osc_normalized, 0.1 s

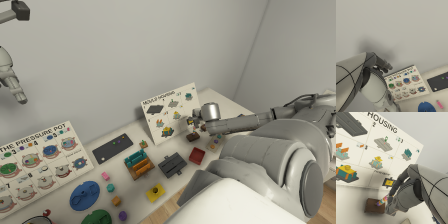R 359 -646 169, 4 -3 -100, 69 -73 5, 0, tips 18 41 122, 20 62 124, 7 48 68, -12 46 61. L 595 -82 604, 0 0 -100, -100 0 0, 104, tips 9 10 133, 25 -112 135, 6 -113 135, -11 -113 131. Base. Camera 107 -69 803, 47 -59 -66, -78 -62 0

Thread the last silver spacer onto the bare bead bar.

[-0.027, -0.148, 0.001, -0.003, 0.001, -0.057, 1.00, 0.000, 0.000, 0.000, 0.000, 0.000, 0.000, 0.000, 0.000, 0.000, 0.000, 0.000, 0.000, 0.000, 0.000, 0.000, 0.000, 0.000, 0.000, -1.00, 0.000, 0.000, 0.000, 0.000, 0.000, 0.000, 0.000, 0.000, 0.000, 0.000, 0.000, 0.000, 0.000, 0.000, 0.000]
